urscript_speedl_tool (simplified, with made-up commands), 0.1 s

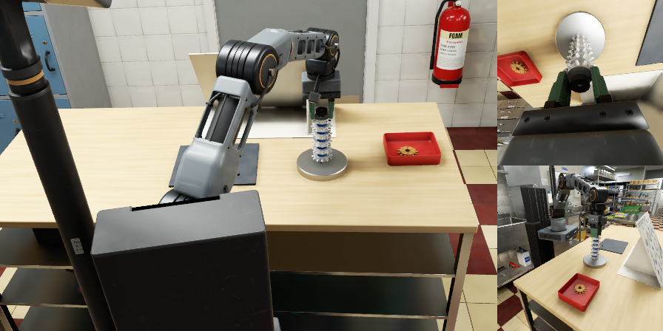R 131 731 1263, 1 100 0, -100 1 8, 36. Base. Camera 1747, -5 57 82, 100 8 0

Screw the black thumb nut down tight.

speedl(in_tool([0.005, -0.007, 0.000, -0.04, 0.05, -2.22]), a=5)
rq_move(158)
set_base([0.000, 0.000, 0.00])
